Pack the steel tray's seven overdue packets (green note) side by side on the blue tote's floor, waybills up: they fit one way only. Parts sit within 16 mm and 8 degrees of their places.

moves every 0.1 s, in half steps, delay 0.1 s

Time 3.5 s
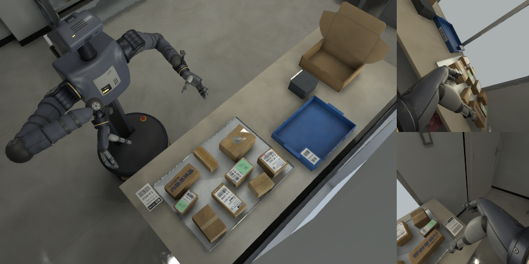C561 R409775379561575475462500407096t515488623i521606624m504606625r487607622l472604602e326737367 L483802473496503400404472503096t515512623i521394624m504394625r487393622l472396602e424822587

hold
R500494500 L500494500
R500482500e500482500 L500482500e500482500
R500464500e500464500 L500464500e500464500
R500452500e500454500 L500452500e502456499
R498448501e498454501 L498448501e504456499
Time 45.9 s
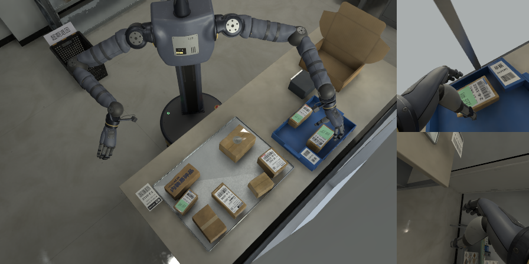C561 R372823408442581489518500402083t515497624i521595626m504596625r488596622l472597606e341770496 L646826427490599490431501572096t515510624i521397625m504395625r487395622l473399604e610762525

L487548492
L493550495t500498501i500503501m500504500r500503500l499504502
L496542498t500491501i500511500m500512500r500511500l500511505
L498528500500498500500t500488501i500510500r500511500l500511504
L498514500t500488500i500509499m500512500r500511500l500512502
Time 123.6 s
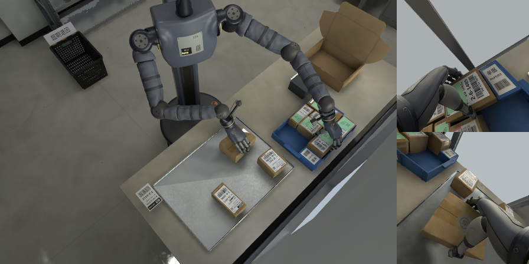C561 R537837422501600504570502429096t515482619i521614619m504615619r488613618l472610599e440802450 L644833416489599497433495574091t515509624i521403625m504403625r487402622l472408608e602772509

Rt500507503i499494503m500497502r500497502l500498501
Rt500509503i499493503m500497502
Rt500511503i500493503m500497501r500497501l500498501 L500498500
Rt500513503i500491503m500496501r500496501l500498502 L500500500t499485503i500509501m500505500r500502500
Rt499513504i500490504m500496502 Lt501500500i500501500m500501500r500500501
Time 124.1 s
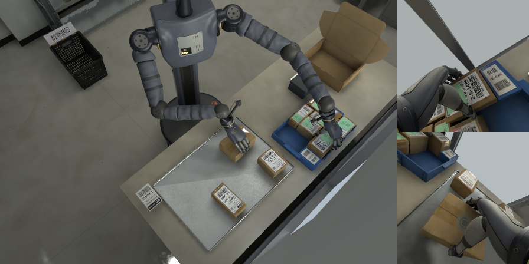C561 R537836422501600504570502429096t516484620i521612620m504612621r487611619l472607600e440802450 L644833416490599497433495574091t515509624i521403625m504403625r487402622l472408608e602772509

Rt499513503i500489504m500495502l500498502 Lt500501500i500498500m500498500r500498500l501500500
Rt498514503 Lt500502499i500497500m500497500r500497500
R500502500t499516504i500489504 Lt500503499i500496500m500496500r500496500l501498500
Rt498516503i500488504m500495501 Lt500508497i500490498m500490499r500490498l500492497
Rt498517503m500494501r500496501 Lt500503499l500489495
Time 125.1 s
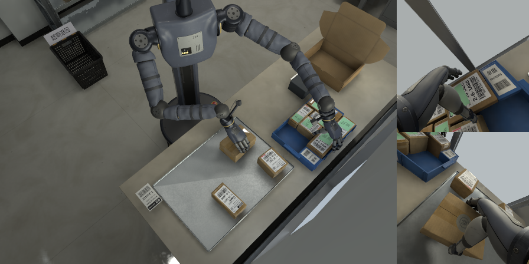C561 R537836422501600504570502429096t516486621i521612620m504611622r487611619l472606601e440802450 L644832416490599497433495574096t515515622i521391623m504391624r487391620l472394601e602771509

L490450499497504501500l500499499
L477444499497510503500i500501500
R500496500t495517502i500486504m500493501r501495502 L458452499494516506500t500507496i500492495m500493496r500492496l500493495e518480527
R500482500 L440466497491522509500t500513493i500486491m500486491r501486491l500488491
R500458500 L427480497490528511500t501515491m500488492r501488492
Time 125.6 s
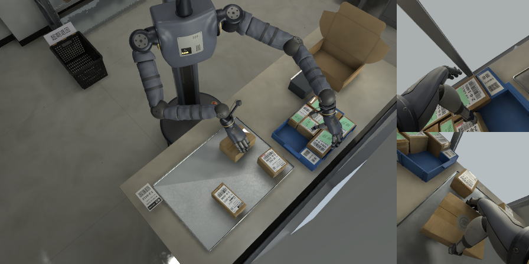C561 R537836422501600504570503429096t515486621i521612620m504611622r487611620l472606601e440802450 L637820416486599494440496580096t515519620i521388621m504387622r487387618l472389598e605767514

R500432500t496516502r501493502 L419486496489532513500i500491493m500491493r500492494
R497416501499496497500e502470475 L417488498487532515500t497504496r500495496l499496496
R493416502496492494500e492472474 L417488498487532515500t499501498r500497498l499496496
R487428500493488489500e477484482 L417488496487532513500l499496496
R482444503491484484500e461498489 L417490496487532513500
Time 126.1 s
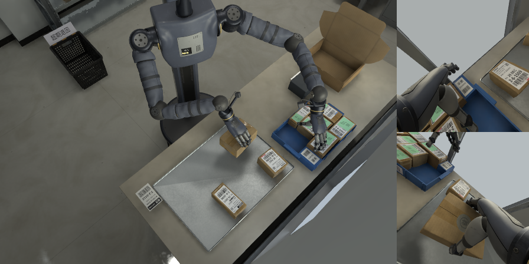C561 R536818422504600502573499432096t514486621i521612620m504611622r488611620l472606601e440797445 L614817414472595489466501594096t514531612i521376612m504376613r488374609l471381591e607769521

R478456503488480479500t497515503m500492502e447506495 L417490496487532515500
R475464504487476477500e439510499 L415488495489532515500
R476466503487476475500e436510502 L417488496487532513500
R474466502489476475500 L418488498485530512500
R474468502491476476500 L422482501483528513500
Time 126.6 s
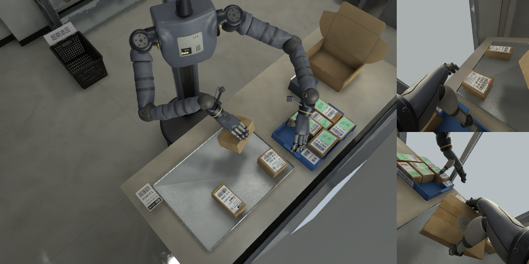C561 R531807422525597494583475449096t514485621i521611620m504610623r488610620l472605602e427798444 L591814413458590489495510599096t515531611i521376612m504375613r488374609l471379589e606773522

R476466503492476474500 L423474508480524516500
R476466503492476472500t498516503i500488504m500494501r500494502l499500500 L428468514475522517500
R474466502492476472500 L430464519473518516500
R474468502494476473500 L432460522473516516500e500518525
R475468500497476472500 L432460522473518516500e497520522
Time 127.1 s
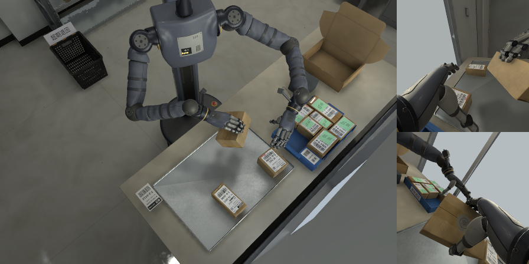C561 R525797423551586496582450474096t514485621i521611621m504610623r487610620l472605602e407798446 L569804416441578479514535593096t515531611i521376612m504375613r488374609l471379589e605780527

R475468500499476472500 L432462520471518518500e490530518
R473468497501476473500 L432462520471518518500
R475468498501476471500t499515502r500493502 L432462520473516516500
R475468498503478472500 L432462522473516518500
R477468501505478472500 L436462523471514518500
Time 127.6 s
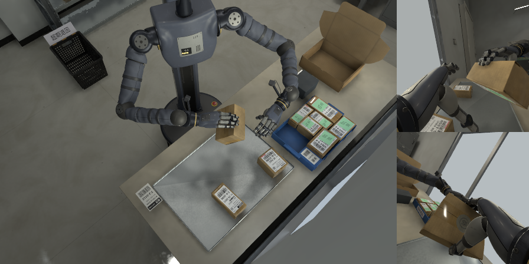C561 R519789423570571507572431489096t515485621i521611620m504610623r487610620l472605602e399797448 L552794420428564472520558579096t515531611i521376612m504375613r488374609l471379589e602787530

R477466501505476472500 L440460522472510516500
R477466501506476470500 L447458527470504515500
R477468499508476471500 L456456532470500515500
R479468499509476472500 L461456534470494515500
R479468499511476472500 L463454534467492516500
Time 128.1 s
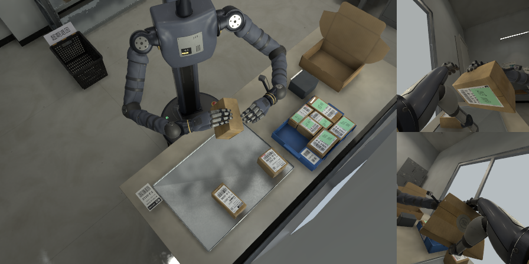C561 R513780423582550527553415498096t516486621i521611620m504610623r487610620l472605602e404805453 L537782427419543460514580558096t515531611i521376612m504375613r488374609l471379589e594800533

R477468499513476475500 L463454534467492516500e448554523
R477468499515476475500t496514502i501487504m500493501r501492502 L464454532468492515500e443554519
R479466499515478473500 L466456533468490515500e434556514
R479468499516478476500 L466458531470492515500
R479468499516478478500 L470462528474492515500
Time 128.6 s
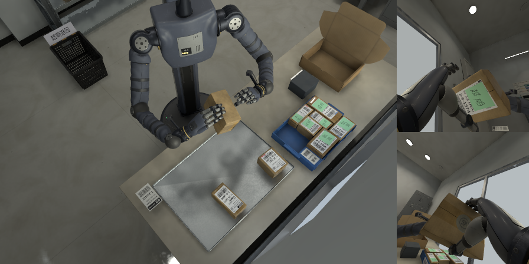C561 R507771423583525550531405496096t515485621i521611621m504610623r487609620l472605602e413808454 L527769436419517444497595532096t515531611i521376612m504375613r488374609l471379589e580815539

R481468500518478478500e541504503 L476470522479494512500
R484472499517480480500e542508506 L485480514485496506500
R489480501513484485500
R494486500508490490500 L499498502
hold
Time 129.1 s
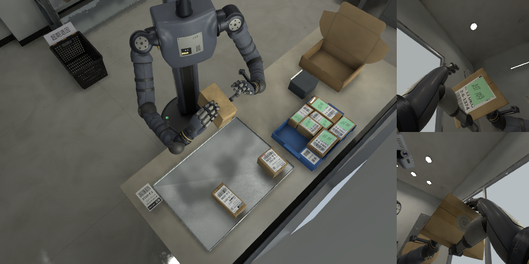C561 R503763423575503566516402487096t515485621i521610621m504610623r487609620l472605602e423810455 L523762439421503439490598518096t515531611i521376612m504375613r488374609l471379589e567822540

hold
hold
hold
hold
L499502502
R499498502 L497502501
